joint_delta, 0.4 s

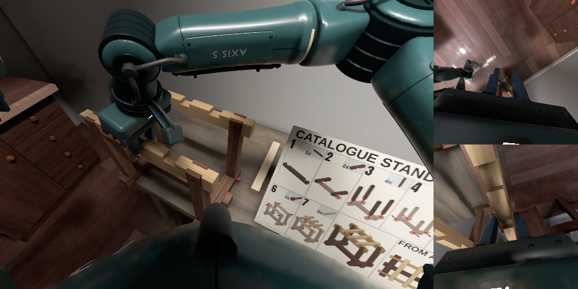R joints 104 -1 -90 97 -89 72 -140, 366 158 1074, 17 29 -94, -86 50 0, 35. L joints 115 72 -97 101 89 -116 130, 399 444 1128, -6 25 -97, 97 25 0, 26. Torso joints 423. Base. Head 0 48. Camera 108 0 1349, 67 0 -74, 0 -100 0

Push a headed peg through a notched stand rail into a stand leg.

R547600546570556550521500 L500500500501500500501500 B500500500 E500499
